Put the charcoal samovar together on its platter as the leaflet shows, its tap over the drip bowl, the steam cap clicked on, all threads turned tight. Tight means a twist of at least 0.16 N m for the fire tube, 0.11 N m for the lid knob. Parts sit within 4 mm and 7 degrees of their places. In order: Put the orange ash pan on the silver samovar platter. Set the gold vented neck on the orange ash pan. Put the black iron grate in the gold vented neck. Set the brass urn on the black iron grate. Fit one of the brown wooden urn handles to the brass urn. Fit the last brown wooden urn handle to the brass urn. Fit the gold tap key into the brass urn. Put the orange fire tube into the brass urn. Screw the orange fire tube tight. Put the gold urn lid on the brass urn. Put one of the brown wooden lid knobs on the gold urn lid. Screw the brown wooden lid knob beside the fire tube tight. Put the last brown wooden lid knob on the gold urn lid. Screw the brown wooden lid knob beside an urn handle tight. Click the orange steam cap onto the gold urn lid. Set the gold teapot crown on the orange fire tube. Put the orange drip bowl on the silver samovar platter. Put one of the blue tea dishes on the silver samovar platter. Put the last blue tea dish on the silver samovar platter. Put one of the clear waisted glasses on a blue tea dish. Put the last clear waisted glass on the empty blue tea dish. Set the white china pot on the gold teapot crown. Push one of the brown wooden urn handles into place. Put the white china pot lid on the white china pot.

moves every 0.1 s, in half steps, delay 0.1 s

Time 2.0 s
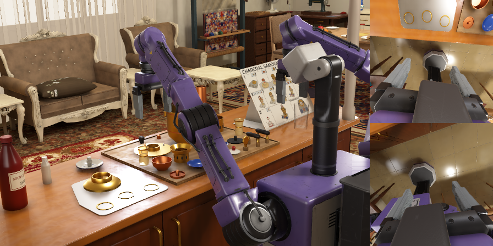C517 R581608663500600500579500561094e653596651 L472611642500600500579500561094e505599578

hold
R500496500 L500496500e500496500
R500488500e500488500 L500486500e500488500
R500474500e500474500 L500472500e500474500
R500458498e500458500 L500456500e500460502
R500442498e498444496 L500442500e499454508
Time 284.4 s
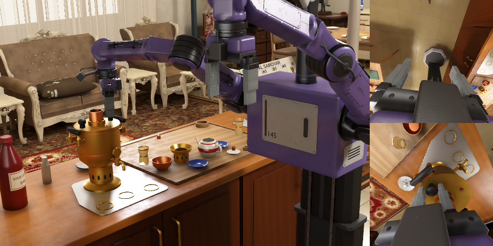C517 R430625692500600500531501405032e498564643 L522569523500600500432500573094e583557561

R500498500500354500500
R500498500500350500500e500494506
R500500502500350500500
R500500500500350500500e500494506
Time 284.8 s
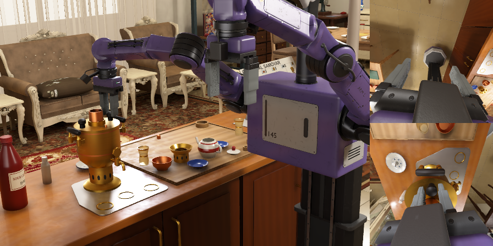C517 R430624692500600500587500450032e499563644 L522569523500600500432500573094e583557561

R500500500500350500500
R500500500500350498500e503492508
R500500500500350500500
R500500500500350500500e503492508
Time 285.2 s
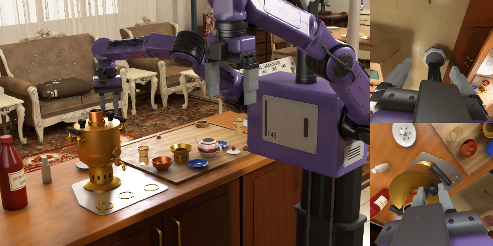C517 R430624692500600500596500528032e499562645 L522569523500600500432500573094e583557561

R500500500500350500500
R502500500500350500500e505492508
R502498500500350500500
R502498502500350500500e505488510
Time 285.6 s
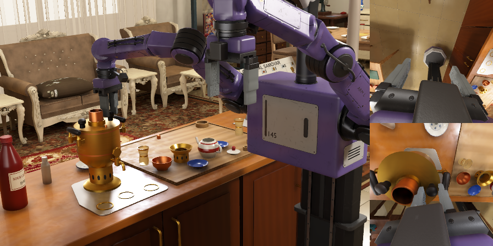C517 R430624692500600500547500588032e500560646 L522569523500600500432500573094e583557561

R500500500500350500500
R500500500500350500500e505486512
R500500500500350500500
R500500500500350500500e507486515
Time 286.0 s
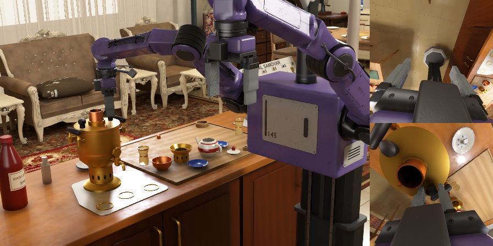C517 R430624692500600500469500595032e501558648 L522569523500600500432500573094e583557561

R500500500500350500500
R500500500500350500500e509484517
R500498500500350502500
R500498500500350502500e510482519
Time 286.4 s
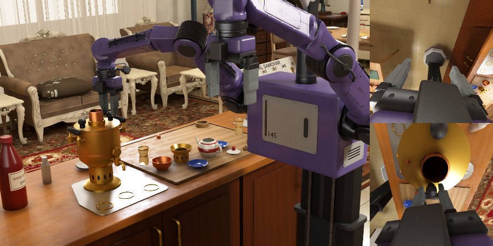C517 R430624692500600500410501544032e502555651 L522569523500600500432500573094e583557561

R500498500500350502500
R502500500500350500500e510482525
R502500500500350500500
R500500500500350500500e510480531
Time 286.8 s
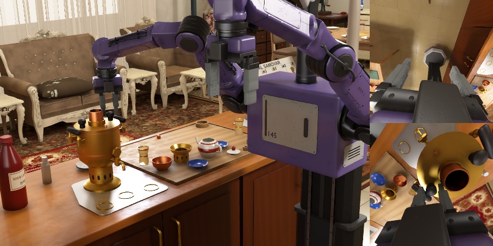C517 R430624692500600500406500466032e504552655 L522569523500600500432500573094e583557561

R500500500500376500500
R500498500500420500500
R500500500
R500500500500488500468
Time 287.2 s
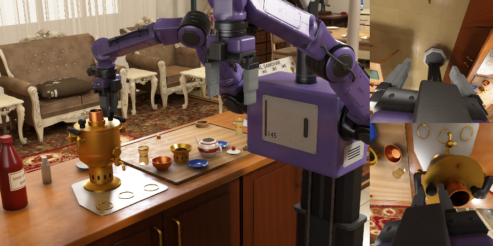C517 R430624692500600500450500413032e505549659 L522569523500600500432500573094e583557561

hold
hold
hold
hold
R500500498500528500500
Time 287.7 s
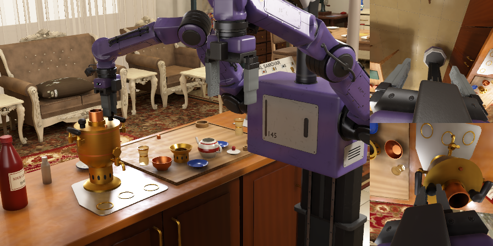C517 R430624692500600500455500411024e505549660 L522569523500600500432500573094e583557561

R500502498500570500500e496512478
R500502500500612500500
R500504500500636500500e489522465
R500504500500644500500
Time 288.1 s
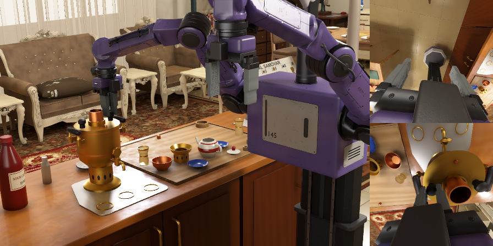C517 R430624692500600500426500432023e504550658 L522569523500600500432500573094e583557561

R500504500502648500500e489524465
R500506500502648500500
R498506500502650500500e490524471
R500508500500648500500
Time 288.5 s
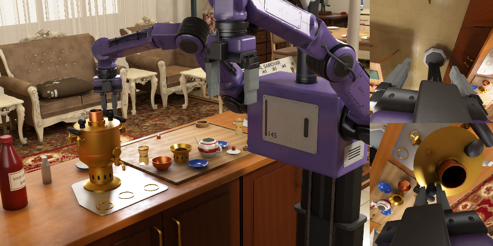C517 R430624692500600500400500504024e503553653 L522569522500600500432500573094e583557561

R498508500500648500500e488524477
R500508500500648500500e490522477
R500510500500650500500e488524477
R498510500500650500500e490520481
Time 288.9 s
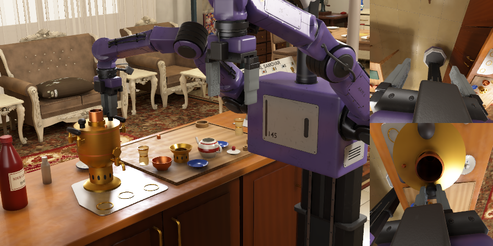C517 R430624692500600500432500573023e502556650 L522569523500600500432500573094e583557561

R498510500500650500500e491518483
R498510500500650500500e491518485
R498510500500650500500e493518486
R498510500500648500500e493516486
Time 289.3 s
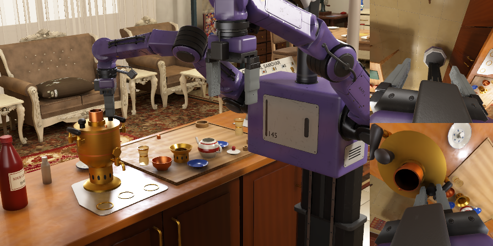C517 R430624692500600500505500600023e500559647 L522569522500600500432500573094e583557561

R498510502500648500500e493516488
R498510502500648500500e493514488
R498510502500650500500e493514490
R498510502500650500500e493514490
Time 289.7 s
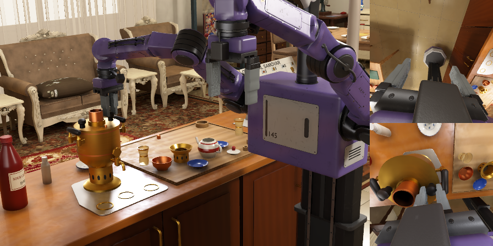C517 R430624692499600500574500567023e500561645 L522569522500600500432500573094e583557561

R498510502498650500500e493514490
R498510502498622500500e493512492
R500508502498580500500
R500508502500538500500
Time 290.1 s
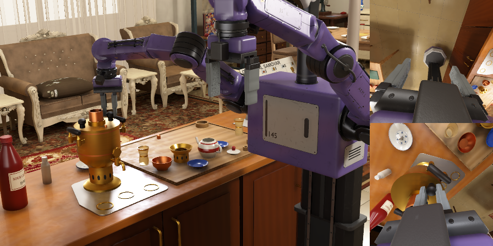C517 R430624692500600500600500499023e499563644 L522569522500600500432500573094e583557561

hold
hold
hold
R500508502500532500500
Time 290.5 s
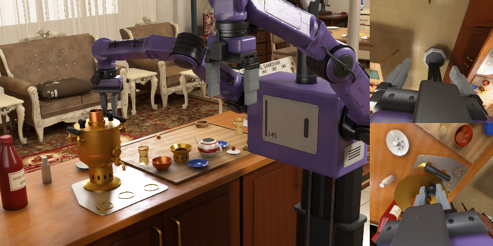C517 R430624692500600500599500489023e499563644 L522569522500600500432500573094e583557561

R500508502500558500500
R500508502500558500500
R500508502500538500500
hold
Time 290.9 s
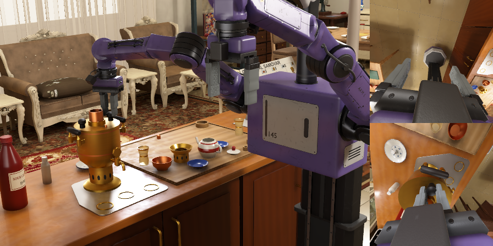C517 R430624692500600500594500466023e499563644 L522569522500600500432500573094e583557561

hold
hold
R500508502500502500500
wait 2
R500504502
R500500502500500500510
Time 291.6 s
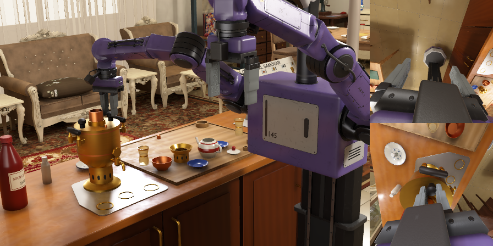C517 R430624692500600500593500462023e499563644 L522569522500600500432500573094e583557561

R500500502500500500508
hold
hold
R500494500
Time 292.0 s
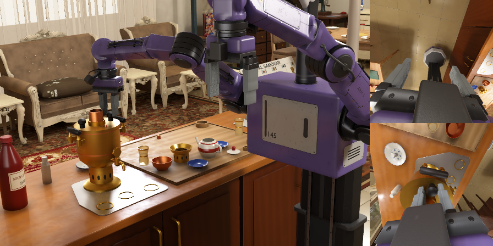C517 R430625692500600500593500462031e499563644 L522569523500600500432500573094e583557561

R500480500e500498500
R500460500e504492506
R503446508
R505444518500496500496
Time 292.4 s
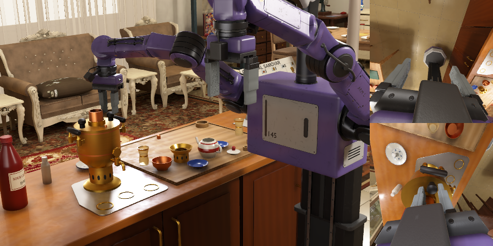C517 R430621692500600500593500462031e499562644 L522569522500600500432500573094e583557561

R513468537500490500500
R521500561500484500500
R529532588500476500500e476502524
R534552610500470500500e466508531
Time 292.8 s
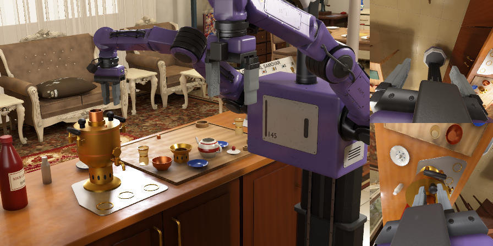C517 R432616698500600500594500467027e500559647 L522569522500600500432500573094e583558561

R539562621500466500500e459512539
R540564627500466500500e456512550
R542564629502464500500e454512560
R542564631502464500500e453514568
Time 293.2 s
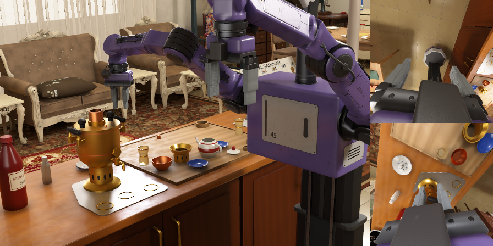C517 R438626716500600499599500484027e494561653 L522569523500600500432500573094e583557561

R544564631502464500500e454516574
R544564629502464500500e456520582
R542564629502464500500e459522587
R542564629502464500500e461526595
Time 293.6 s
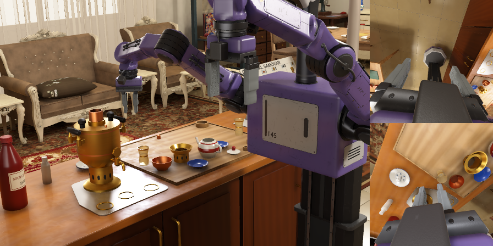C517 R444636736500600500600500503027e487563664 L522569523500600500432500573094e583557561

R542564629500464500500e466528601
R542564631500464500500e470532607
R542564631500466500500e476536610
R542564631502464502500e483540614
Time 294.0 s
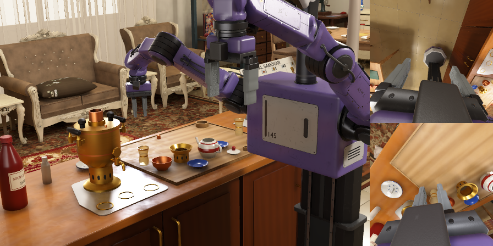C517 R451645756500600499597500522027e481567680 L522569523500600500432500573094e583558561

R542564631502464502500e491544615
R542564629502464502500e497550617
R542564629502464500500
R540564627502466500500
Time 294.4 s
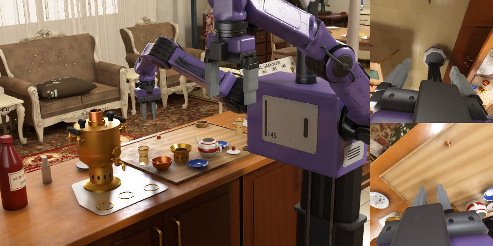C517 R457655777500600499591500540027e479573698 L522569523500600500432500573094e583557561

R540564623502466500500
R535562612500470502500
R527560586500476502500
R516558557502484502500
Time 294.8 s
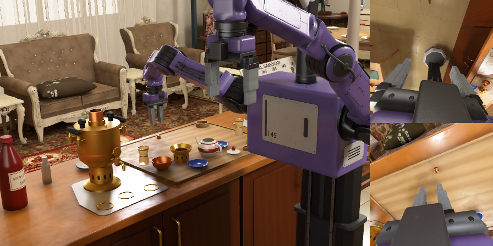C517 R463665795500600499583500556027e482583716 L522569523500600500432500573094e583557561

R506548530
R501536512
R500522502
R500510500500500500500
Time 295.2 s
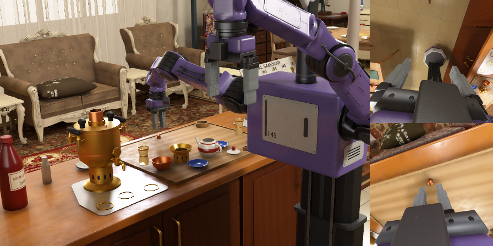C517 R465673801500600500580500560027e484590724 L522569523500600500432500573094e583557561

hold
hold
R500500500
hold
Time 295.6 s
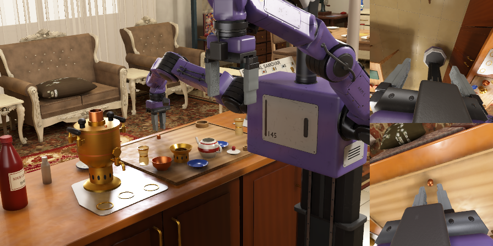C517 R465674801500600500580500560027e484590724 L522569523500600500432500573094e583557561

R498508500
R496522500
R494538502
R494548502
R496546502
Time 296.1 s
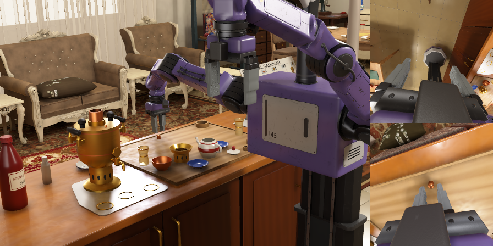C517 R464677801500600500580500560027e484592725 L522569522500600500432500573094e583557561

R498536500
R502524500
hold
hold
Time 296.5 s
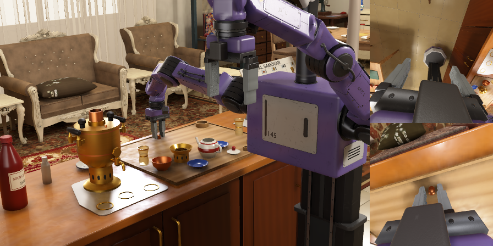C517 R464683801500600500580500560027e485595727 L522569523500600500432500573094e583557561

R500502500
R500502500500500500472
hold
hold
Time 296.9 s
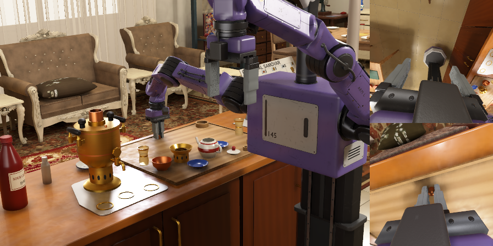C517 R464683801500600500580500560015e485595727 L522569523500600500432500573094e583557561

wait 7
R500480500
R500456500
R500416498
R499388490
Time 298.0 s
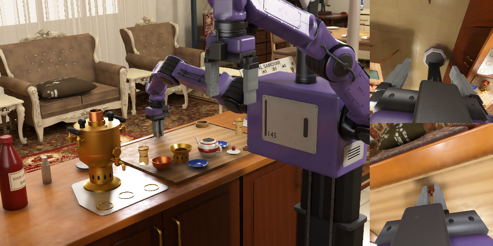C517 R464680801500600500580500560015e485594726 L522569523500600500432500573094e583557561

R497378464e484434443
R493384432500498500500
R490404398
R486424373500496498500
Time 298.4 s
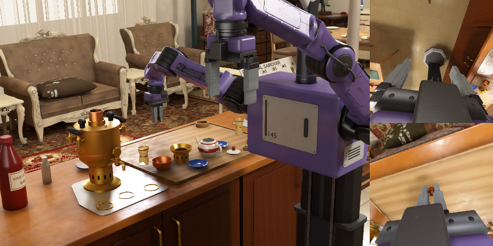C517 R463662796499600500580500560015e483585719 L522569523500600500432500573094e583557561

R485440359498496498500
R485448351498494498500e491436362
R487450351e501444361
R486450349498496498500e511450361
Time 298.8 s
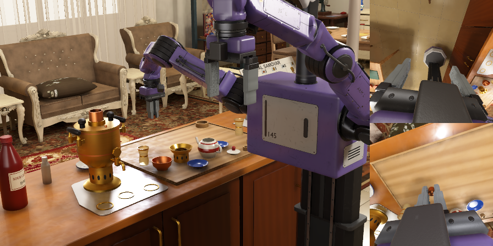C517 R461652775499600501578500562015e480572700 L522569523500600500432500573094e583557561

R484450349498496498500e524456362
R484450349e534460365
R485450351498496498500e542466368
R485450351498496500500e552470372
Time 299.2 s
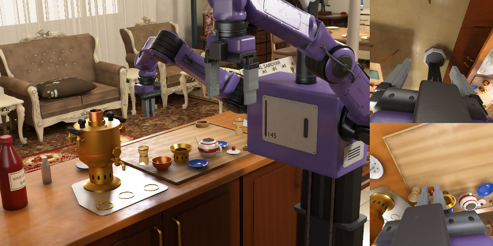C517 R458644752500600501577500563015e483565678 L522569523500600500432500573094e583558561

R485450351498494500500e561476377
R485450351e567480383
R485450351498494498500e574484390
R481450351e577488402
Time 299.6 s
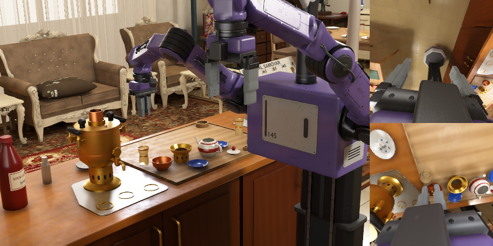C517 R456636729499600501576500565015e491561658 L522569523500600500432500573094e583558561

R475450354500496498500e578492414
R465448356500496498500e573496428
R453446359e562498443
R441446364498496500500e549498460
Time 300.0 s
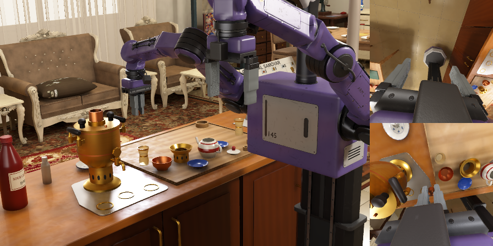C517 R452628707500600501574500567015e503560643 L522569522500600500432500573094e583557561

R428444371498496500500e532498477
R418446378498494500500e515498491
R417448386e500500502
R420456396e490502507
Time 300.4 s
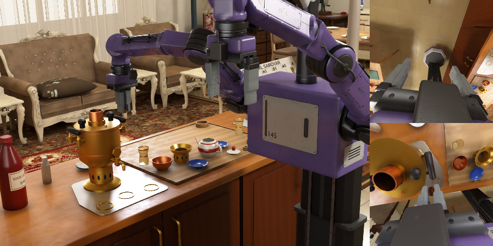C517 R441620687500600501573500568015e509560638 L522569522500600500432500573094e583557561

R433480417e484506505
R449502438498498500500e482510501
R471522464
R485526481
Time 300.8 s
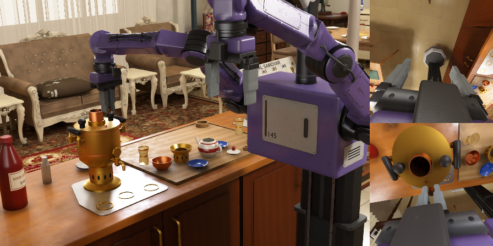C517 R431617674500600500572500569015e508560639 L522569522500600500432500573094e583557561

R496520494
hold
R500504500
hold
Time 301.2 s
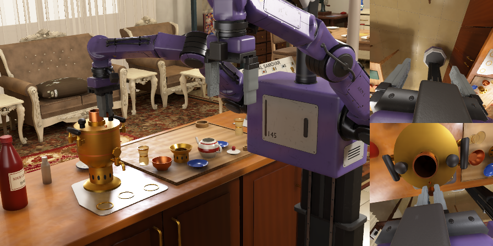C517 R430620673500600500572500570015e506562638 L522569523500600500432500573094e583557561

hold
R500502500
R500506500
R498510498
R498514498
R498514498
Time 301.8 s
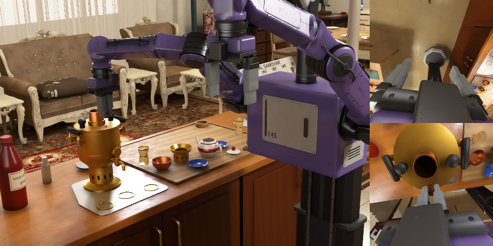C517 R430620673500600500572500570015e506562638 L522569523500600500432500573094e583557561

R498514498
R498514498
R498514498
R498514498
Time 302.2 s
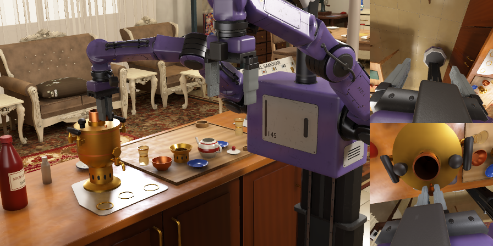C517 R429623672500600500572500570015e506563638 L522569523500600500432500573094e583557561

R498514500
R498514500
R500514500
R500514500
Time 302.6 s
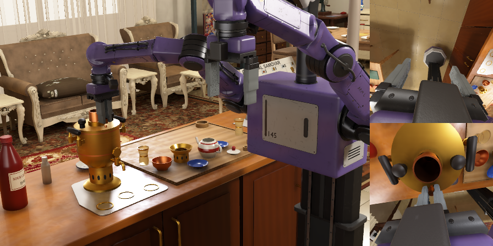C517 R429625672500600500572500570015e505563637 L522569523500600500432500573094e583557561

R500514500
R500514500
R500512500
R500512500
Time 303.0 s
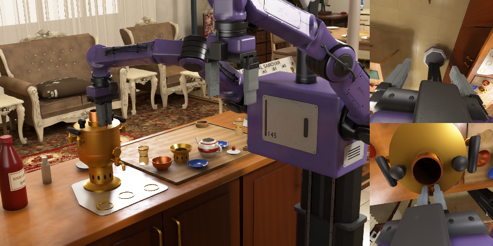C517 R429627672500600500572500570015e505564637 L522569523500600500432500573094e583557561

R500510500
R500510500
Re499510492
R498500500500500500500
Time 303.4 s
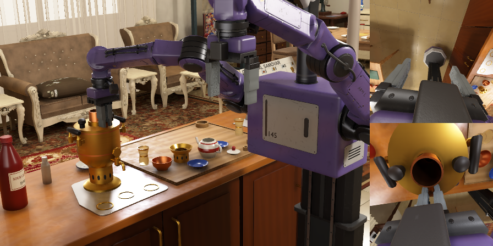C517 R429628672500600500572500570015e504564637 L522569522500600500432500573094e583557561

R500500500
hold
hold
hold
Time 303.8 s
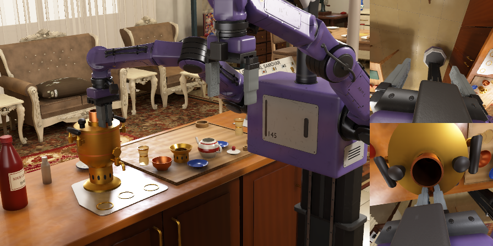C517 R429628672500600500572500570015e504565636 L522569522500600500432500573094e583557561

hold
R500506500e500496504
R500510500
R500514500
R500518500
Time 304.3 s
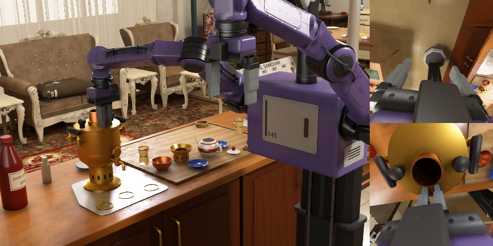C517 R429628672499600500572501570015e505565637 L522569522500600500432500573094e583557561

R500520500
hold
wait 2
R498512500
R498506500
